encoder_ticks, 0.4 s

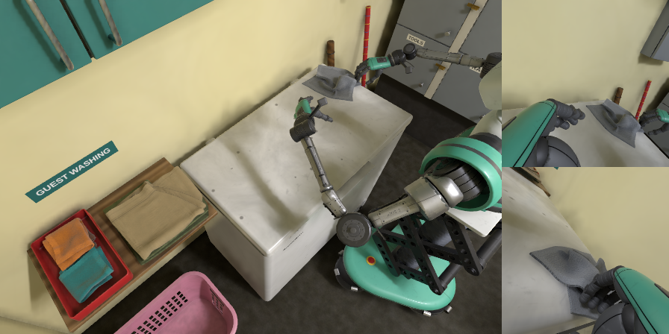R joints 62 53 -67 69 128 -39 -68, 625 -242 865, 24 30 -92, 58 72 38, 38, tips 15 21 124, 21 74 125, 4 74 125, -13 75 122, -28 77 109. L joints 33 56 -16 102 101 -56 25, 529 192 1047, -9 -82 -56, -99 14 -5, 96, tips 15 12 123, 21 -106 124, 4 -106 125, -12 -106 122, -28 -104 102. Torso joints 261. Base. Camera 29 894 1906, 45 -34 -83, -64 -77 -4
2753,2646,1288,2838,3501,1607,1269,38,15,21,124,21,74,125,4,74,125,-13,75,122,-28,77,109,2426,2690,1865,3213,3200,1413,2334,96,15,12,123,21,-106,124,4,-106,125,-12,-106,122,-28,-104,102,261,0,0,2048

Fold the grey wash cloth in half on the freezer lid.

2722,2635,1305,2833,3514,1643,1250,37,15,23,124,21,73,125,4,74,125,-13,72,122,-28,74,109,2428,2689,1863,3211,3199,1413,2334,96,16,12,123,21,-106,124,4,-107,125,-13,-106,122,-28,-104,103,261,0,0,2048
